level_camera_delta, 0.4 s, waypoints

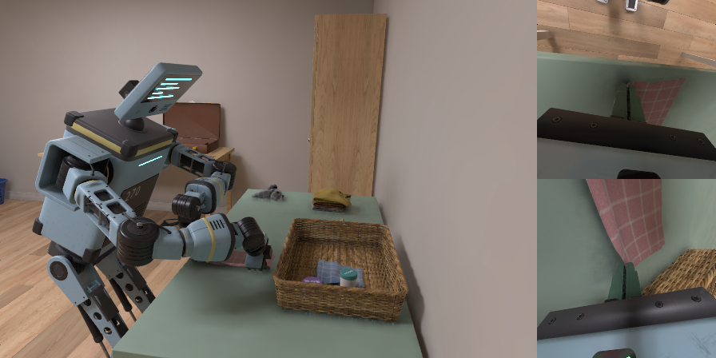R -10 599 1167, 19 79 58, 17 -61 77, 2. L -244 598 1217, 5 97 24, 24 -25 94, 2. Base. Camera 622, 0 25 97, 100 -1 0

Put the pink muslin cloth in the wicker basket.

R500500500500500500510 L500499500500500501510 B500500500
